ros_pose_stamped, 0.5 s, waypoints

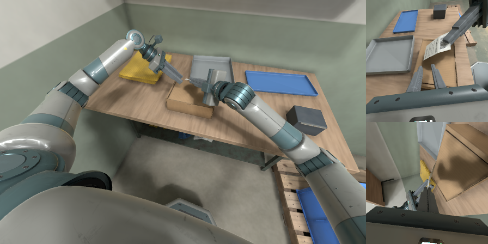R 641 170 185, 57 75 -35, -50 -3 -87, 0. L 695 256 137, 23 -67 -70, -95 -32 0, 29. Base. Camera 125 28 582, 56 21 -80, 35 -94 0
right_pose: {position: {x: 0.6408, y: 0.1696, z: 0.1855}, orientation: {x: -0.714, y: 0.408, z: -0.073, w: 0.564}}
right_gripper: {position: 0.0003}
left_pose: {position: {x: 0.6945, y: 0.2564, z: 0.1374}, orientation: {x: 0.750, y: -0.538, z: 0.313, w: 0.225}}
left_gripper: {position: 0.0286}
base: {forward: 0.0000, left: 0.0000, turn_left: 0.000}

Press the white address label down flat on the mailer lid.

right_pose: {position: {x: 0.6466, y: 0.1694, z: 0.1663}, orientation: {x: -0.713, y: 0.409, z: -0.074, w: 0.564}}
right_gripper: {position: 0.0000}
left_pose: {position: {x: 0.6946, y: 0.2565, z: 0.1374}, orientation: {x: 0.750, y: -0.538, z: 0.313, w: 0.224}}
base: {forward: -0.0001, left: 0.0000, turn_left: 0.000}
